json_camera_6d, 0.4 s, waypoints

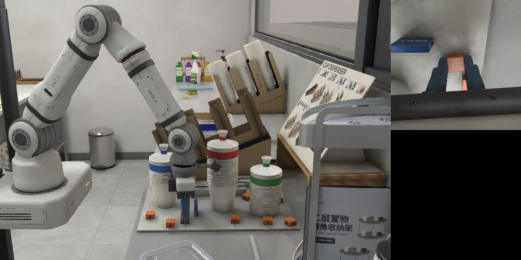R -28 236 1194, 2 96 26, 9 26 -96, 23. Camera 573, -1 -96 -26
{"arm": {"position": [-0.028, 0.236, 1.194], "rotation": [0.996, -0.038, 0.082, 0.089, 0.263, -0.961], "gripper": 0.023}}

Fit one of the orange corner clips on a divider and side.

{"arm": {"position": [-0.033, 0.094, 1.166], "rotation": [0.996, -0.042, 0.081, 0.089, 0.261, -0.961], "gripper": 0.000}}
